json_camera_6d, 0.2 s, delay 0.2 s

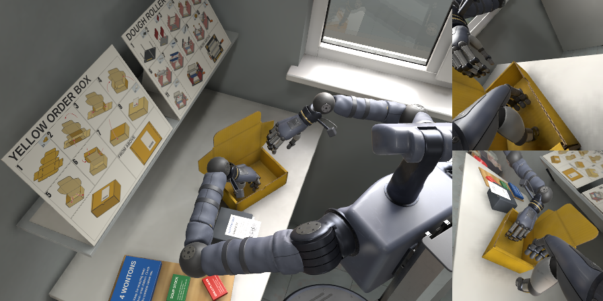R 198 -8 1554, -21 59 78, -89 21 -40, 50, tips 15 14 124, 21 79 125, 4 79 125, -12 80 121, -27 82 110. L 70 144 1548, -2 61 79, -86 39 -32, 49, tips 15 -15 124, 21 -79 126, 4 -79 125, -13 -80 122, -28 -82 109. Base. Camera 1286, 0 -65 -76
{"right": {"position": [0.198, -0.008, 1.554], "rotation": [0.401, 0.778, -0.483, -0.891, 0.209, -0.404], "gripper": 0.050, "thumb": [0.015, 0.014, 0.124], "index": [0.021, 0.079, 0.125], "middle": [0.004, 0.079, 0.125], "ring": [-0.012, 0.080, 0.121], "little": [-0.027, 0.082, 0.110]}, "left": {"position": [0.070, 0.144, 1.548], "rotation": [0.503, 0.690, -0.520, -0.864, 0.390, -0.319], "gripper": 0.049, "thumb": [0.015, -0.015, 0.124], "index": [0.021, -0.079, 0.126], "middle": [0.004, -0.079, 0.125], "ring": [-0.013, -0.080, 0.122], "little": [-0.028, -0.082, 0.109]}, "base": [0.000, 0.000, 0.000]}

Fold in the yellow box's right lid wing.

{"right": {"position": [0.210, -0.029, 1.561], "rotation": [0.211, 0.696, -0.687, -0.946, -0.031, -0.323], "gripper": 0.050, "thumb": [0.015, 0.014, 0.124], "index": [0.021, 0.079, 0.125], "middle": [0.004, 0.079, 0.125], "ring": [-0.012, 0.079, 0.121], "little": [-0.027, 0.082, 0.110]}, "left": {"position": [0.065, 0.164, 1.566], "rotation": [0.506, 0.682, -0.529, -0.863, 0.387, -0.326], "gripper": 0.055, "thumb": [0.020, -0.009, 0.125], "index": [0.021, -0.080, 0.126], "middle": [0.004, -0.080, 0.125], "ring": [-0.013, -0.080, 0.122], "little": [-0.028, -0.082, 0.109]}, "base": [0.000, 0.000, 0.000]}
